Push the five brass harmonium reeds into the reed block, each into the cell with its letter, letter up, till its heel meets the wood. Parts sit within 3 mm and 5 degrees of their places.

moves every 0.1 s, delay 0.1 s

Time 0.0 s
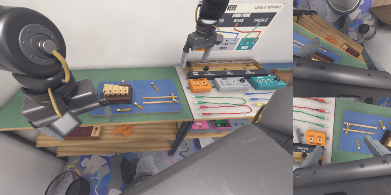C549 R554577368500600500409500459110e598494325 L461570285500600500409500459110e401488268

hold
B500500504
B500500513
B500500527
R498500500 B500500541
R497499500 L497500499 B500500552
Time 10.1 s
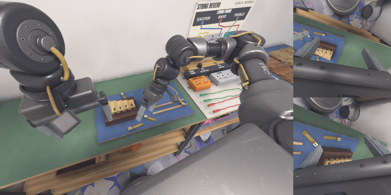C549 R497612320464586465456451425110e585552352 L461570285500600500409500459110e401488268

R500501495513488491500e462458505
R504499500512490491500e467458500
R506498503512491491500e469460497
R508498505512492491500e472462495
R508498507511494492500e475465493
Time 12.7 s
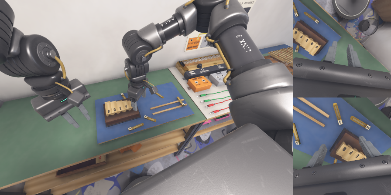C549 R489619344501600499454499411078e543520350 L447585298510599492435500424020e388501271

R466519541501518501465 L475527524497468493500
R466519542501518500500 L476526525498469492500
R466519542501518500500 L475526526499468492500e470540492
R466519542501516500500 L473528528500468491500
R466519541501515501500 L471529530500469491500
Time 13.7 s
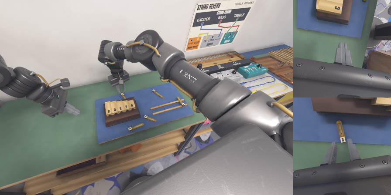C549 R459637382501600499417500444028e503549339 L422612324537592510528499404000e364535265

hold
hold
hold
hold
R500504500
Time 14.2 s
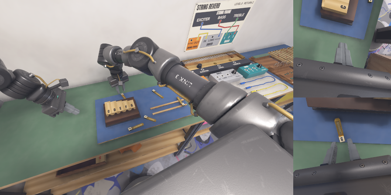C549 R458639383500600500417500444028e500552338 L420613325537592512531500405000e363537265

R501508500
R501513500
R501514500
R500513500
R499510500
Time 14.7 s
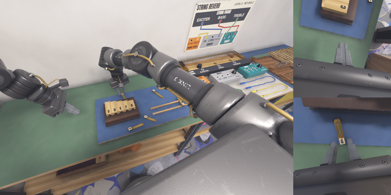C549 R459644383500600500417500444028e500555338 L420613325537592512531500405000e363537265

R500506500
R500503499500499500472
hold
R500500500
hold
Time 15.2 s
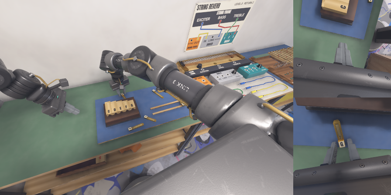C549 R458646383500600500418500443021e499558337 L420613325537592512531500405000e363537265

hold
hold
R500499500
R500493500
R501485499
R502472498500499500500
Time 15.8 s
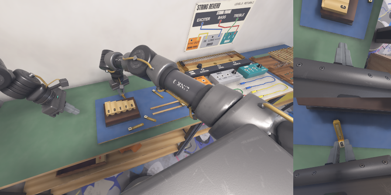C549 R458645383500600500418500443014e499557337 L420613325537592512531500405000e363537264

R503463494500494500500 L501500500
R508461485499481500500 L504501503
R513468474499466500500 L509503508
R517481468499456500500 L518506517
R519492465499451500500 L527508526501500499500
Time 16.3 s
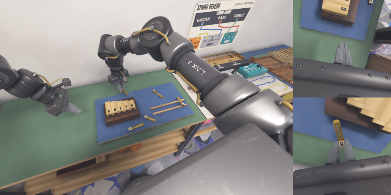C549 R462629376500600500440500420014e510540343 L422614328537592512531500405000e365537266

R518499466499450500500e524474506 L534511533501500498500
R517500467499450500500e521482505 L537513536501500498500
R516500468499449500500e518486504 L539514538501500498500
R516500469500449500500 L539513538502500497500
R516500470500449500500 L540513538
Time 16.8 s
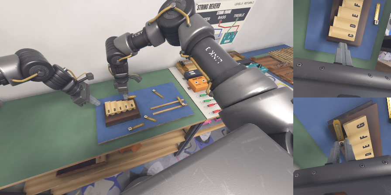C549 R470628359500600500523500403014e523528347 L440620344540591513531500405000e379542282

R515500470500450499500e511493502 L539513537502500497500
R515500470500449499500e511494502 L539513538
R516500469500449500500e507490499 L538514537501499498500
R516500468499449500500 L535518533501499498500
R518500466499450499500 L529522527
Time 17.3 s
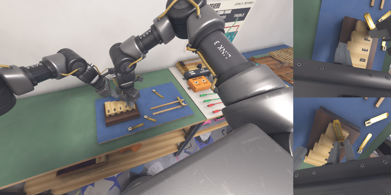C549 R478628344500600501590500456014e528523347 L459627363544589514531499405000e402549295

R517500466500454500500 L520526518501500499500
R516501467500459500500 L512527511
R512507475500469500500 L504523504
R507513485500477499500e499515505 L502517501
R502517496499488499500e499520507 L499509500
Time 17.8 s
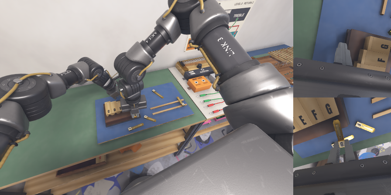C549 R485630329500600501597500524014e529519346 L467639370546588514531500405000e419558301

R499516503
R499510504500500500500
L500500500
hold
hold
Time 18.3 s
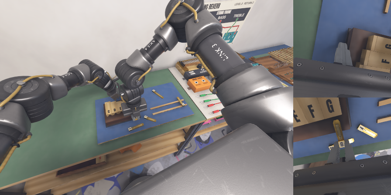C549 R485636330501600500595500531014e528526348 L467641370545588515531500405000e419560300

hold
R499500503 L501500498
R497500506 L501500496
R496500509 L501500495
R496500512501500501500 L501500495
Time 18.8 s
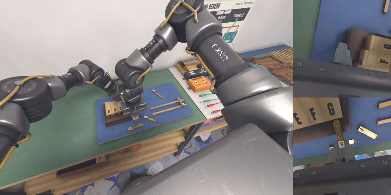C549 R485636331500600500595500531014e528526348 L468641369545588515531500405000e418560300

R495500516
R493499521 L501500496500500500500
R492499525
R491500526
R493500522
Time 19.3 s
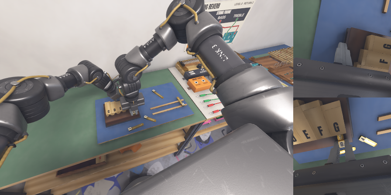C549 R482636339500600499595500531014e529527349 L468641369545588516531501405000e417560300

R495500516
R497500510
Re501503501
hold
hold
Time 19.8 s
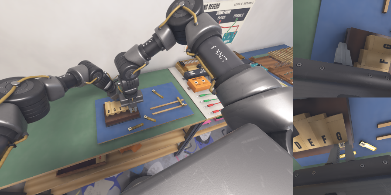C549 R481636343500600499595500531014e529528350 L467641369545588517532502405000e417560300

hold
R499499504 L501500498
R500499501501500500510 L500500500
R500499500500500500509
hold
hold
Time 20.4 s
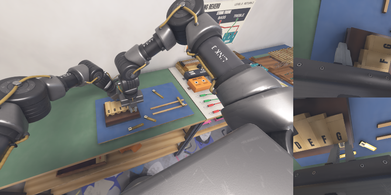C549 R481636342500600499595500531014e530529350 L468641369545588515531501405000e418560300

R500499499
R501495498 L497500501
R501489497 L495500501
R502481497501503500500 L492500499
R503476497501507500505 L492500497
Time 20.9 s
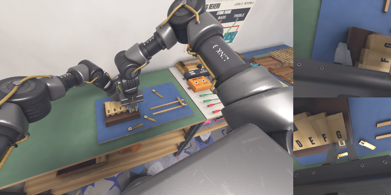C549 R481634342500600499595500531023e530527349 L467641369545588515531500405000e418560300

R506482498502520500500 L494499497
R510491499504533501500
R512501500505542500500e503502501
R512505500506545499500e497504500
R511508500506547498500e493506500
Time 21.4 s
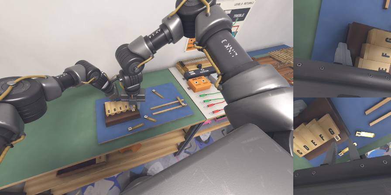C549 R485627341500600504600500491028e534523349 L464641368545588515531500405000e415560300

R510507499506548497500e490508500
R511507499505548496500e488508499
R511507498504547496500e489509499
R512507498504547495500
R511507497503547494500
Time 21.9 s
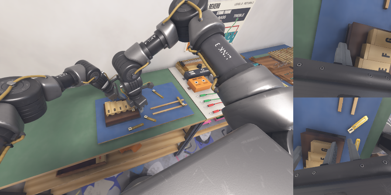C549 R490630341511599509562500421028e530526349 L464641368545588515531500405000e415560300

R511507497502548494500 L500500500
R511508496501547494500
R511509496500544495500e505516505
R510511496499538495500e506515505
R507511497499524497500
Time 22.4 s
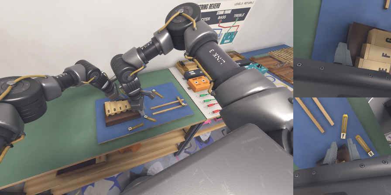C549 R496634339525597497486500401028e529534351 L465641368545588515531500405000e415560300

R504511498500511498500
R501507499500504500500
R500503500500501500500
R500500500
hold
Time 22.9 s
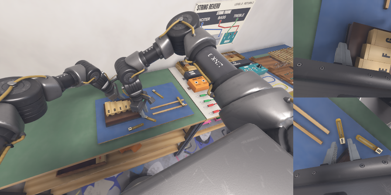C549 R498639339526596490463500407028e531539352 L465641368545588515531500405000e415560300

hold
R500504500
R500509500
R500513500
R500514500
